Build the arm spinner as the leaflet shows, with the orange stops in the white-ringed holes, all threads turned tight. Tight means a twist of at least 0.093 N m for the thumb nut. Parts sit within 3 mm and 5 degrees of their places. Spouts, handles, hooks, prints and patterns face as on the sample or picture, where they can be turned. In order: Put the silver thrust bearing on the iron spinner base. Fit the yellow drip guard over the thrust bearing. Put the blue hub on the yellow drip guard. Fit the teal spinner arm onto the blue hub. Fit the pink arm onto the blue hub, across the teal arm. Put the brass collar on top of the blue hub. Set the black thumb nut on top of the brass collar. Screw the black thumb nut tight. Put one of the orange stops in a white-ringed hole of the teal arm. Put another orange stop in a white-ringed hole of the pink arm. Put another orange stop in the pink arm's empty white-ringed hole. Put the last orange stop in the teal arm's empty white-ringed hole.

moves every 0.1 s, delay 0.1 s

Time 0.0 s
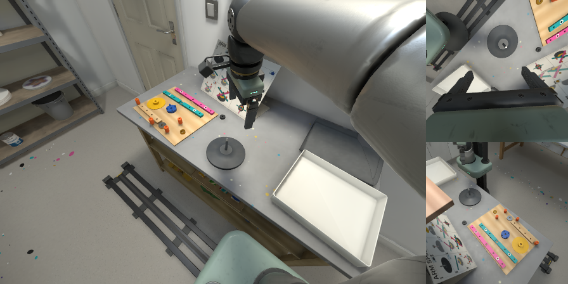C552 R520579340506599511472491595110e540521246

hold
B500502500
B500509500
B500518500
B500527500
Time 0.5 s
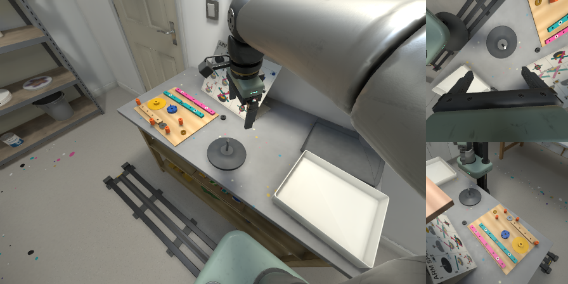C552 R520578340506599511472491595110e541521245

B500536500
B500543500
B500549500
B499555501
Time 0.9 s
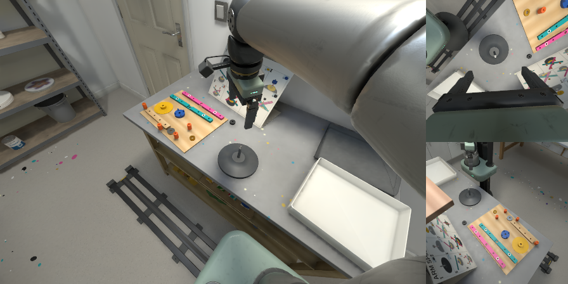C552 R520579340506599511472491595110e542521244

B499560501
B500564500
B500566500
B500567500
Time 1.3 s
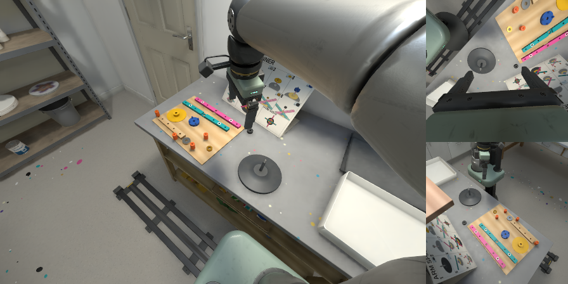C552 R520579340506599511472491595110e543521243

B500568500
B500567500
B500565501
B500561501
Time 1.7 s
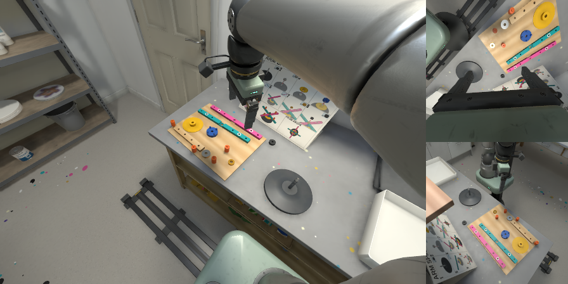C552 R520579340506599511472491595110e543521243

B500557500
B500552500
B500546500
B500539500
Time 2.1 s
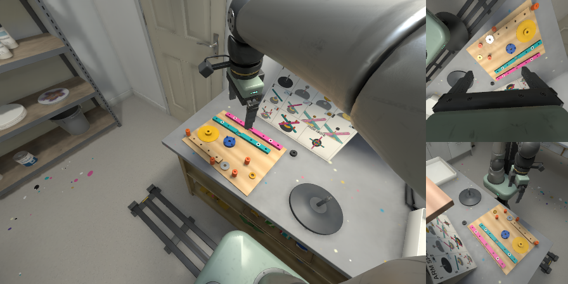C552 R520579340507599511472491595110e542521244

B500531500
B500523500
B500514500
hold
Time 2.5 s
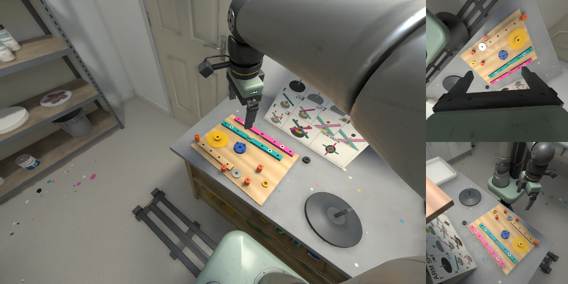C552 R520579340507599511472491595110e541521245

hold
hold
hold
hold
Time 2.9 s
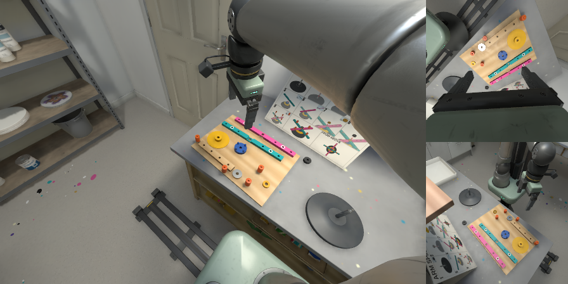C552 R520579340506599511472491595110e540521246

hold
R500502500
R500507500e500507500
R500514500e500515500
R500520500e500520500
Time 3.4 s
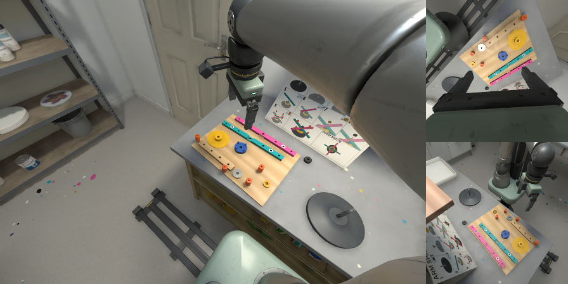C552 R520579340506599511472491595110e540520246

R500524500e500521500
R500525500e500521500
R500523500e500521500
R500521500e500521500
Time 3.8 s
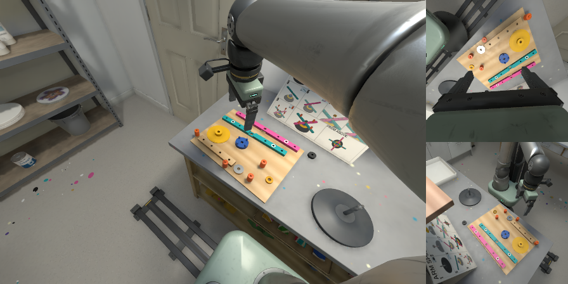C552 R520580340506599511472491595110e540519246

R500520500e500521500
R500520500e500521500
R500521500e500521500
R500521500e500521500
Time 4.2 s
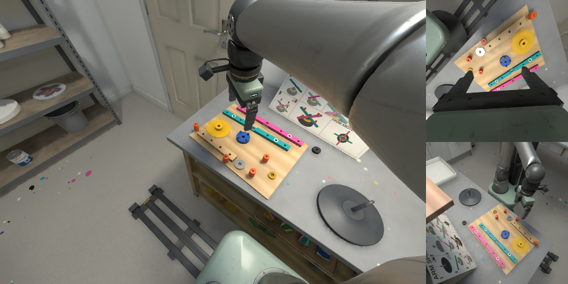C552 R520580340506599511472491595110e540519246

R500519500e500521500
R500514500e500521500
R500508500e500513500
R500502500
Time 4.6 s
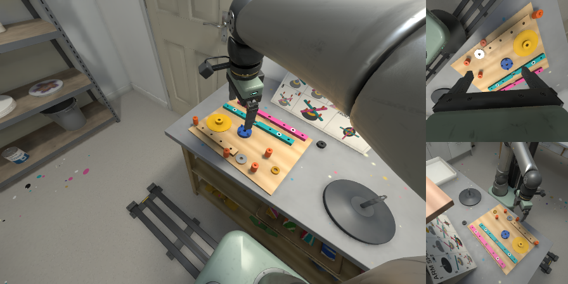C552 R520579340506599511472491595110e540520246

hold
hold
hold
R500501499500502500500
R502506495499511503500
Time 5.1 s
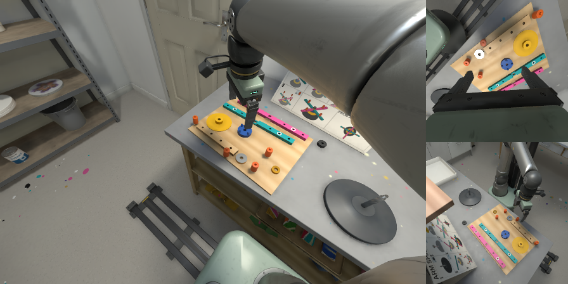C552 R520579340506599511472491595110e540521246

R504511489498520505500
R505514487497526507500
R505515486498528508500
R505515486499529508500
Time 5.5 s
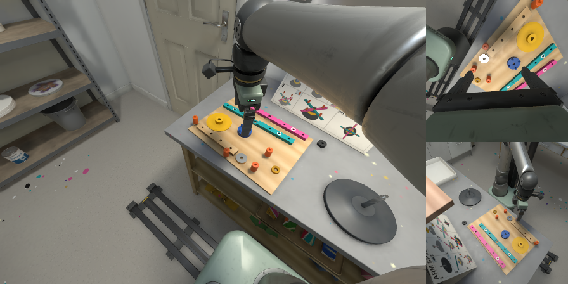C552 R521583336502600507499493600110e541520244

R504515486500529508460
R504517489501529508460
R504517490502529508460
R504518491503529508482
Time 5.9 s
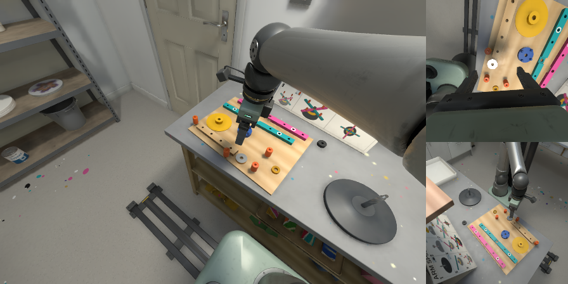C552 R523590330493599509543495590074e545519237

R503519492503529508500
R503519495504528507500
R502520497505528506500
R501519498504523504500
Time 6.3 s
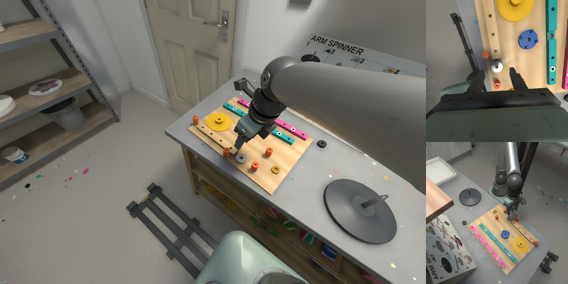C552 R525598327487597518578498562056e547519229

R501517500503517503500
R501510501502509502500
hold
hold
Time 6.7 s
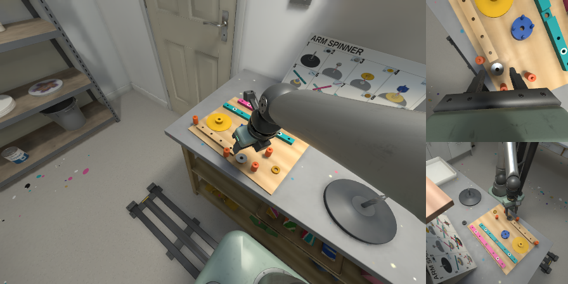C552 R525605326488596527592500539056e548519227

R500500499500500500500
hold
R500502500
R500511500
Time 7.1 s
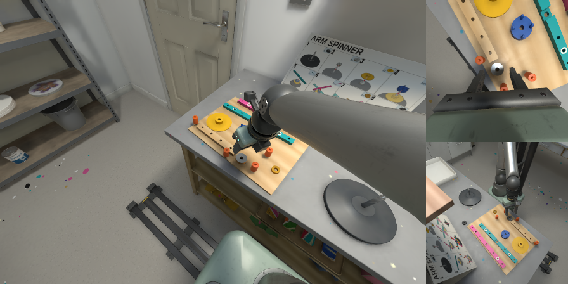C552 R525605326488596527592500539056e548519227

R500521499
R500526499
R500528499
R500522500
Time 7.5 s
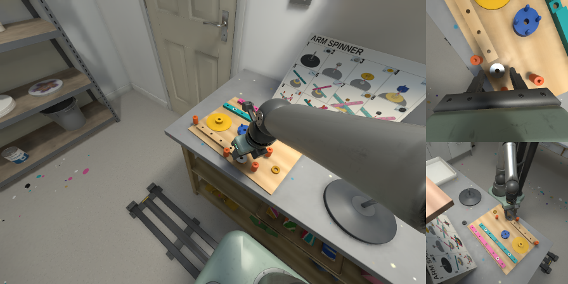C552 R525615326488596527592500539056e547519230

R500514500
R500507499
hold
hold
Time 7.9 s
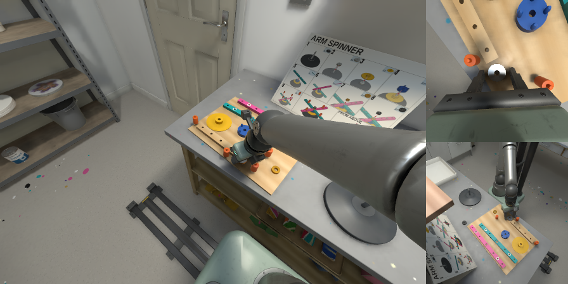C552 R525620326488596527592500539056e546519233

R500499500500500499473
hold
hold
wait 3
R500491500
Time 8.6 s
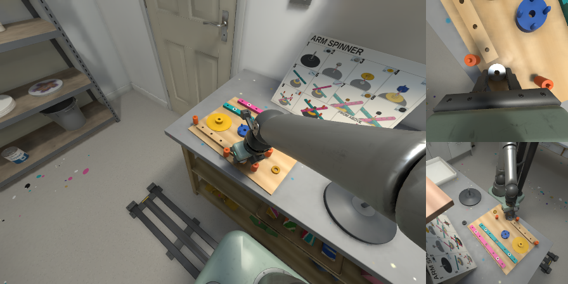C552 R525620326489596527592499539039e546519233

R502481500500501500500
R508469496500505501500
R516461492500510501500
R528462486500513500500e512503467
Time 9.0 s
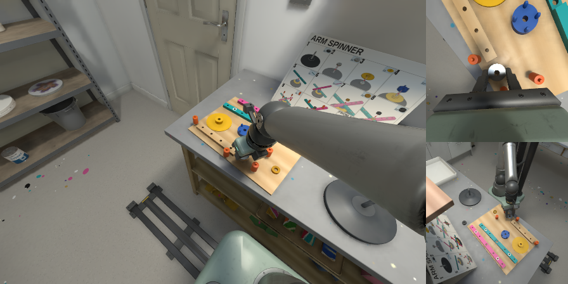C552 R527612325490596527593500536039e548519228

R538471481500515499500e512504466
R543479478500516500500e509505466
R546486476500516500500
R548490476499516500500
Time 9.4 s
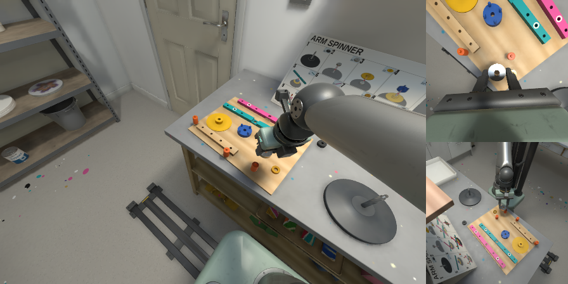C552 R542598317496596529599500514039e552521213

R548492475499517500500
R548493475500517499500
R548493475500516499500
R548493475499516500500e501507482
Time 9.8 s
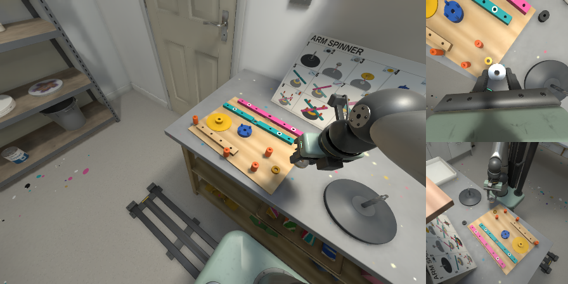C552 R563594306503596529599500489039e552524200

R548492475499516500500e508507483
R548492475500516499500e506506485
R548494476500516499500e503505488
R547496476500516500500e502504493
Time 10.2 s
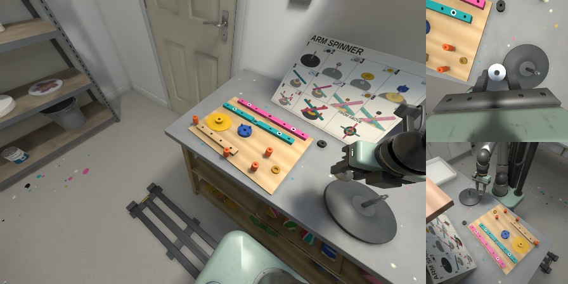C552 R584591295510596527594500465039e553527192

R545499477500515500500e501502495
R534505483500511499500e500500499
R521509490500507499500e499499502
R509506495
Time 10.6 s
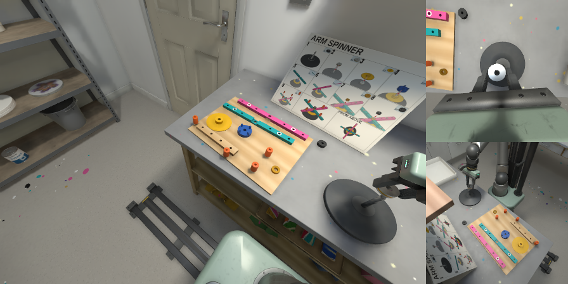C552 R603591285515596525584501446039e554528190

R502502499500501500500
R500500500
hold
hold
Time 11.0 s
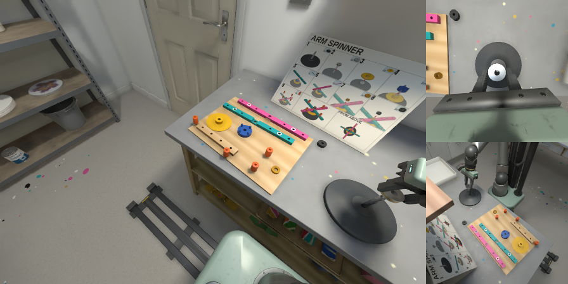C552 R605593284516596524582500443039e553528190

hold
R500501501
R501503501
R501505501
R501506501
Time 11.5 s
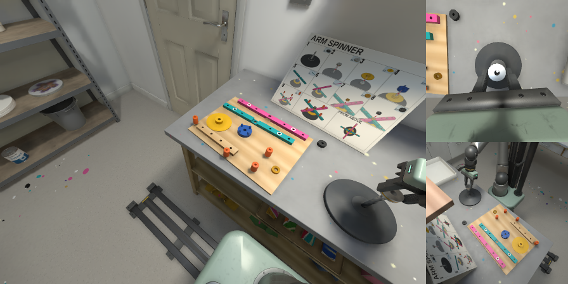C552 R606593284516596524582500443039e553527190

R500506500
R500505500
R500505500
R500505500
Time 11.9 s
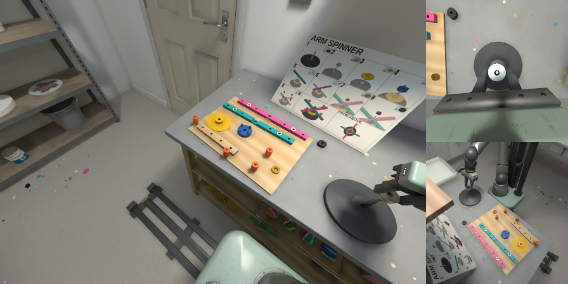C552 R606596284516596524582500443039e553527191

R500504500
R500504500
R500504500
R500503500
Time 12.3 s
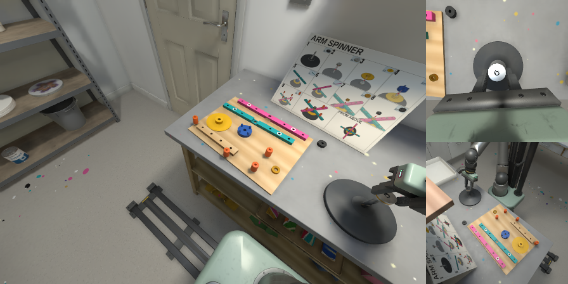C552 R606598284516596524582500443039e553527192

R500504500499500500500
R500506500
hold
hold
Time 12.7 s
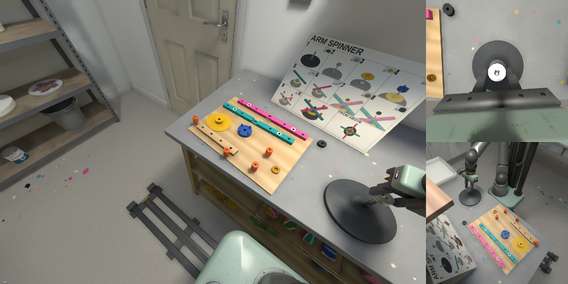C552 R606599284516596523582500443039e553527192

hold
R500508500
R500516500
R500521501
R500521500
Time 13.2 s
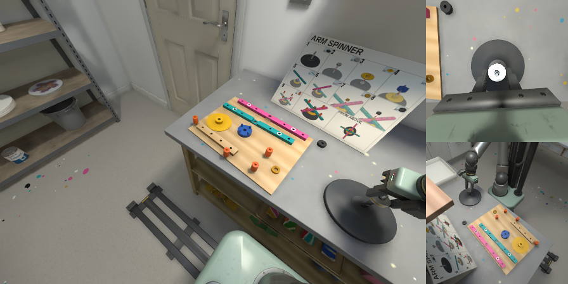C552 R606603284516596523582500443039e553526193

R500521500
R500519500e503498506
R500514500e504499504
R500508500
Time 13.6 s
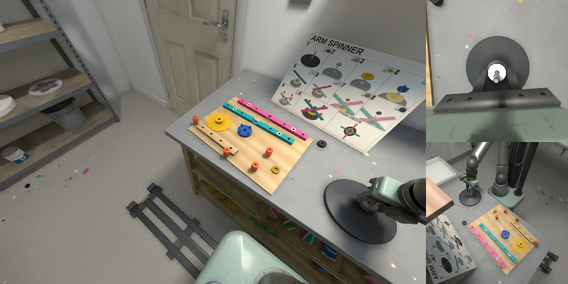C552 R606612284516596524582500443039e554525196

R500503500
hold
hold
R500501500500500500515
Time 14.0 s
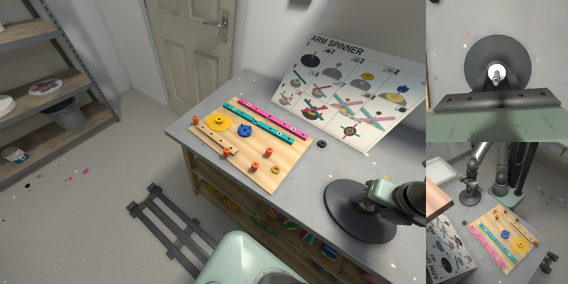C552 R606614284516596524582500443039e554525197

hold
hold
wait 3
R500490500
R500478500
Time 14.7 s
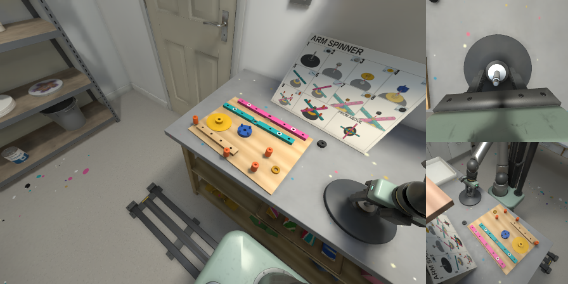C552 R606615284516596524582500443054e554525197

R500465500
R498456502
R489459511500498500500
R478469521500496500500e503500503
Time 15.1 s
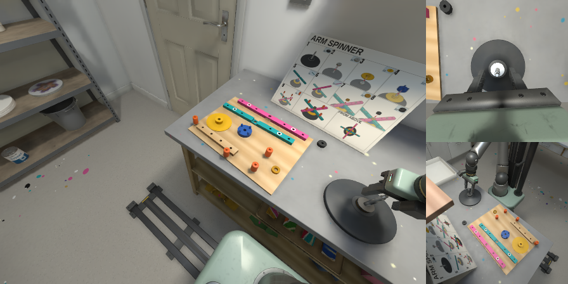C552 R605600284517596524582500443054e553527193

R468483529500495500500e505497510
R461495534500494500500
R459502537500493500500
R460505537500493500500
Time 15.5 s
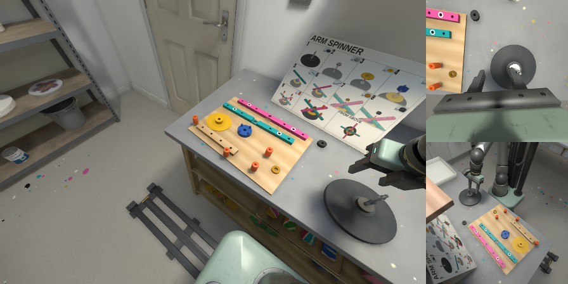C552 R592591296515596525586499450054e554525197

R460507537501494501500
R459507537501494501500
R460506536501493500500
R460506536501493500496
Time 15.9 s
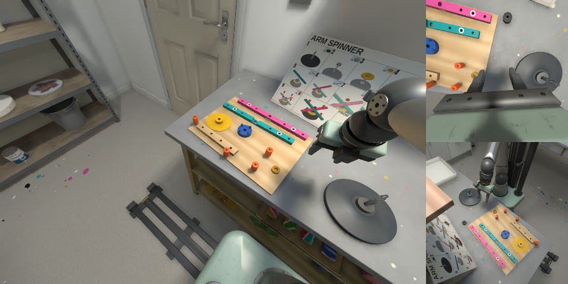C552 R574594313512596526591500458054e553521210

R460506537500493500500
R459506537500493500500
R460506536501494500500
R460505536501494501500
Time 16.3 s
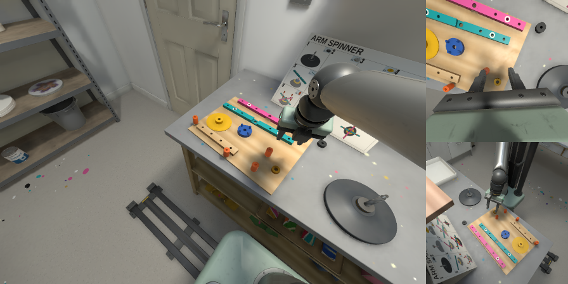C552 R556596329510596527595499468050e549519225

R460506537500493501500
R459506537501493500500
R459506536501493500500
R460506536501494500500
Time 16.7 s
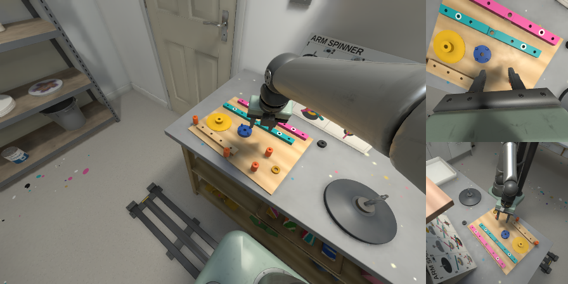C552 R538599346507596529598500478050e544520242

R460506536501494500500e480509536
R461506536501493500500e478512535
R461508535500493500500
R464509533500494500500
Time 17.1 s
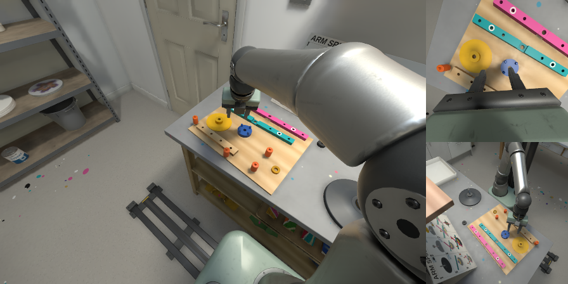C552 R520602362504595530599500488050e535524258

R472510525501496501500
R482510516501497501500
R491506508
hold
